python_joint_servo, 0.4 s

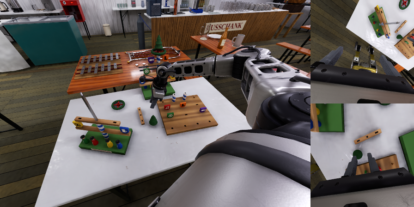R joints 73 64 -93 92 -89 59 -32, 472 -312 144, 15 24 -96, 85 -53 -1, 32. L joints 135 32 -103 96 -51 98 -118, 385 120 502, 0 0 -100, 0 -100 0, 110. Torso joints 462. Base. Head -38 45. Camera 104 -50 597, 56 -43 -71, -61 -79 0
right.servo_j([1.280, 1.113, -1.616, 1.602, -1.548, 1.023, -0.566])
right.gripper.move(0.032)
left.servo_j([2.356, 0.558, -1.803, 1.674, -0.898, 1.709, -2.055])
left.gripper.move(0.110)
torso.move(0.462)
base.move(0.000, 0.000, 0.000)
head.move(-0.658, 0.787)

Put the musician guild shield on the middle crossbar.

right.servo_j([1.224, 1.089, -1.635, 1.344, -1.540, 1.085, -0.864])
